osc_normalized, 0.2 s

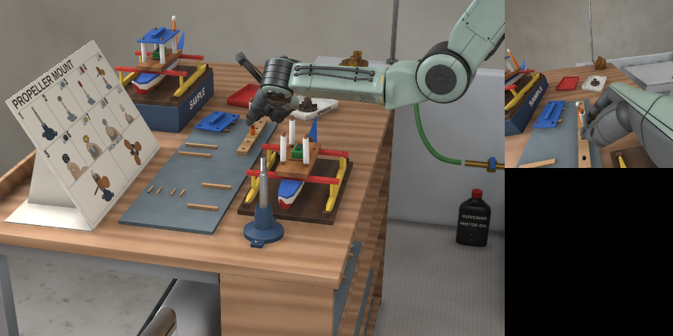R 737 -143 88, 62 -14 -77, -23 -97 0, 0, tips 19 43 149, 22 69 150, 8 54 76, -13 51 68. Base. Camera -32 1499 804, 39 -82 -42, -91 -42 -1

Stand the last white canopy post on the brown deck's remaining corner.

[-0.084, 0.039, 0.110, 0.001, 0.009, 0.177, 1.00, 0.000, 0.000, 0.000, 0.000, 0.000, 0.000, 0.000, 0.000, 0.000, 0.000, 0.000, 0.000, 0.000, 0.000, 0.000]
